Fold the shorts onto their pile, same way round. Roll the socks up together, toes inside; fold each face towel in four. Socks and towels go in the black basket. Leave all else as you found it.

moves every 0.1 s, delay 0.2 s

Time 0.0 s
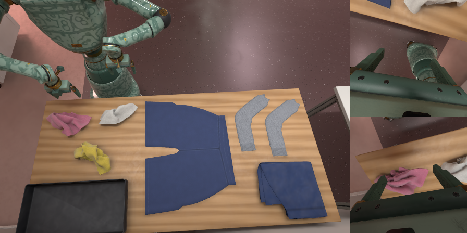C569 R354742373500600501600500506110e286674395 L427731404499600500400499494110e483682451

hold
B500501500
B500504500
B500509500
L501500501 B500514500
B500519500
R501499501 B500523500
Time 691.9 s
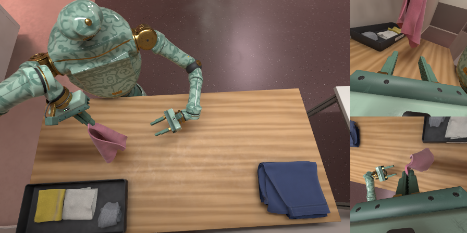C569 R426666306532591476409523466003e344648316 L471733322409514461461500592050e526734416

hold
hold
hold
hold
hold
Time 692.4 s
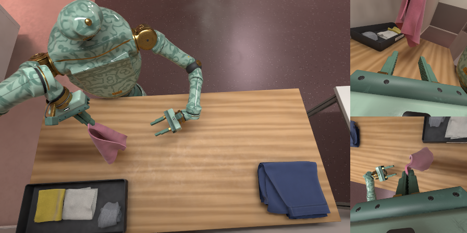C569 R426666306532591476409523466003e344648316 L471733322409514461461500592050e526734416

hold
hold
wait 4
L498493497
L496486492500501499496
L493481488501501498500
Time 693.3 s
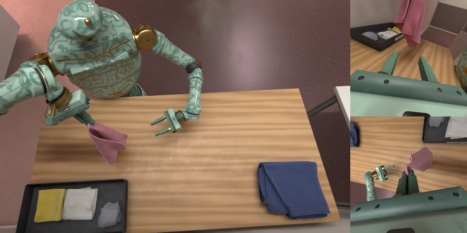C569 R426666306532591476409523466003e344648316 L471733322409514461461500592050e526734416

L492478486501500498497
L490478485501500498500
L489479485501500498500e502488480
L488482486501500497500
L488484487501500497495
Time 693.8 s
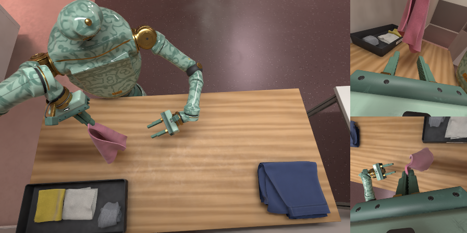C569 R426666306532591476409523466003e344648316 L468724316409517462462500592043e526730407

L487487487
L486489487501500498497
L486491488
L485492489500500498497
L484496490501500497500
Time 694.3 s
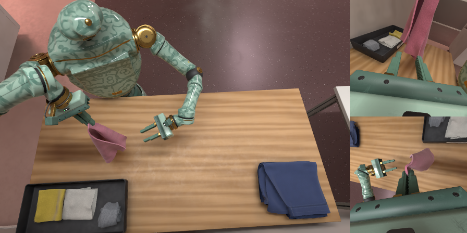C569 R426666306532591476409523466003e344648316 L461716309410522463462500593035e525725397

L483498491501500497500
L482500491
L481503492500500500495
L480505492
L478507492
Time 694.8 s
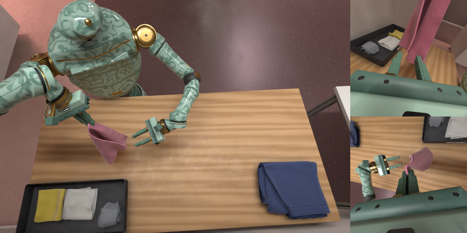C569 R426666306532591476409523466003e344648316 L452714303410526464463500593032e521724389

L478507492
L479506493
L484504495
L489503496
L495501498
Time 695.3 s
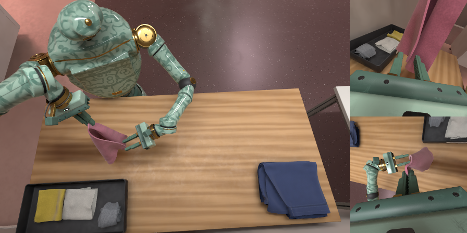C569 R426666306532591476409523466003e344648316 L441718298410526464463500593027e515726383

L498500500
hold
hold
L500499500500500500497
hold
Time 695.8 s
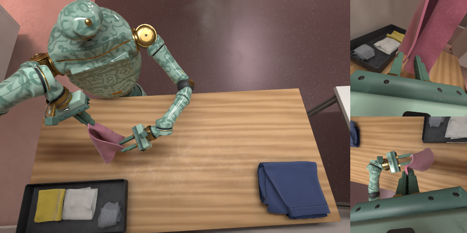C569 R426666306532591476409523466003e344648316 L438718297410526464463500593027e514727381

hold
L500500501
hold
hold
L500499501500500500503
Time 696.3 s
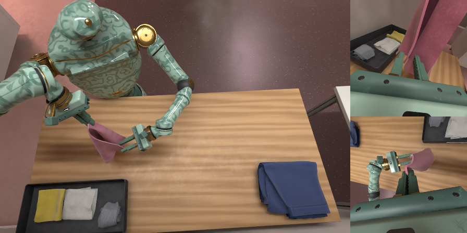C569 R426666306532591476409523466003e344648316 L438718297410526464463500593024e514727381

hold
hold
hold
hold
hold
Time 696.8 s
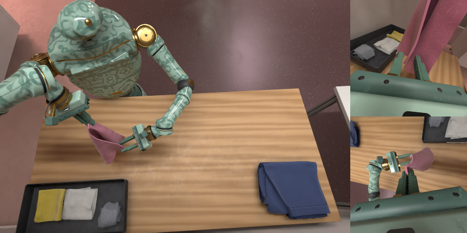C569 R426666306532591476409523466003e344648316 L438718297410526464463500593027e514727381

hold
hold
hold
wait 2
L497500499500500500495
L495501498500500500485
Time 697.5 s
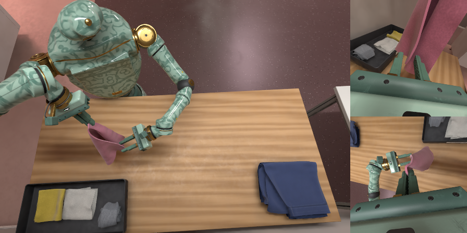C569 R426666306532591476409523466003e344648316 L438718297410526464463500593027e514727381

L496501498
hold
hold
L500499501500500500494
L500499501500500500494
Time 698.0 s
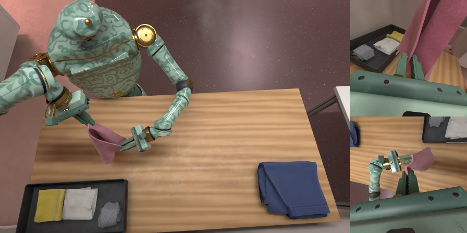C569 R426666306532591476409523466003e344648316 L436719296410526464463500593012e513727380

hold
hold
hold
hold
hold
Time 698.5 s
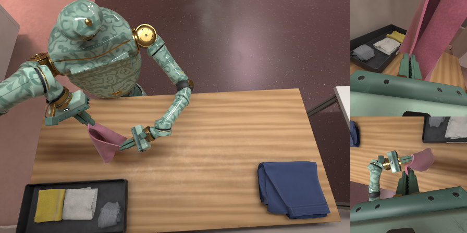C569 R426666306532591476409523466003e344648316 L437719296410526464463500593003e513727380

hold
hold
hold
hold
hold
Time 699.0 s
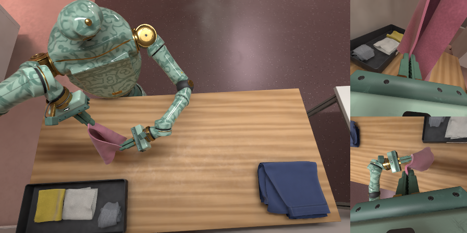C569 R426666306532591476409523466003e344648316 L437719296410526464463500593003e513727380

hold
hold
hold
hold
hold
hold
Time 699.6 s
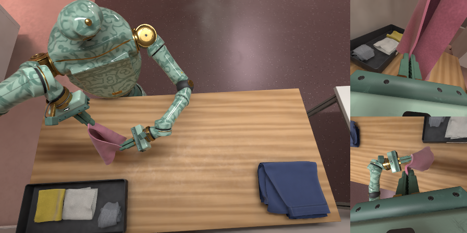C569 R426666306532591476409523466003e344648316 L437719296410526464463500593003e513727380

hold
hold
hold
hold
hold
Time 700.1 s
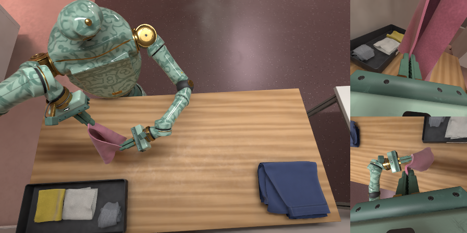C569 R426666306532591476409523466003e344648316 L437719296410526464463500593003e513727380

hold
hold
hold
hold
hold
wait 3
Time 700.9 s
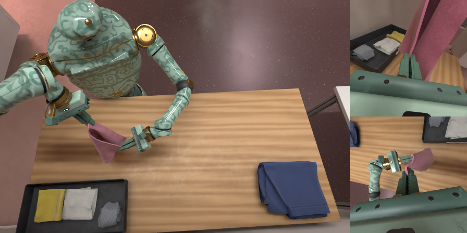C569 R426666306532591476409523466003e344648316 L437719296410526464463500593003e513727380

hold
hold
hold
hold
hold
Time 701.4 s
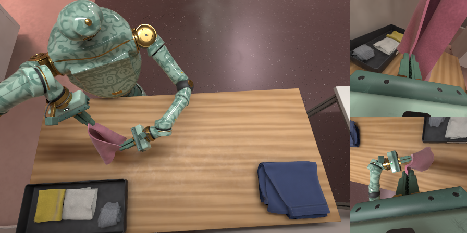C569 R426666306532591476409523466003e344648316 L437719296410526464463500593003e513727380

hold
hold
hold
hold
hold
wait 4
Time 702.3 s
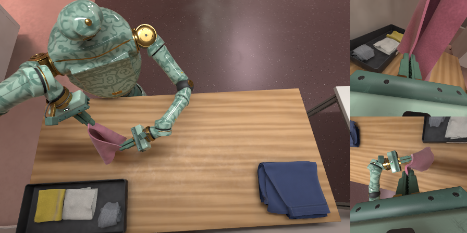C569 R426666306532591476409523466003e344648316 L437719296410526464463500593003e513727380

hold
hold
hold
hold
hold
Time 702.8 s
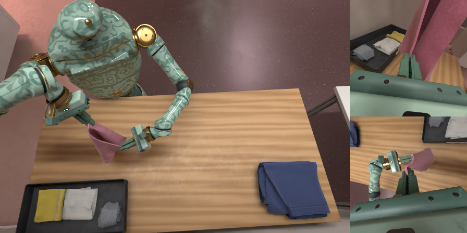C569 R426666306532591476409523466003e344648316 L437719296410526464463500593003e513727380

hold
hold
hold
hold
hold
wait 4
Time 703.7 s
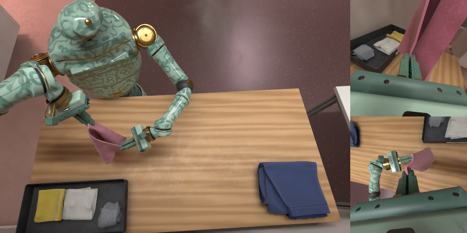C569 R426666306532591476409523466003e344648316 L437719296410526464463500593003e513727380

hold
hold
hold
R502499499500497500500 L507499501501500498500
R504499497500494501500 L514498503501500495500
R506499496499490501500 L522497505502501493500
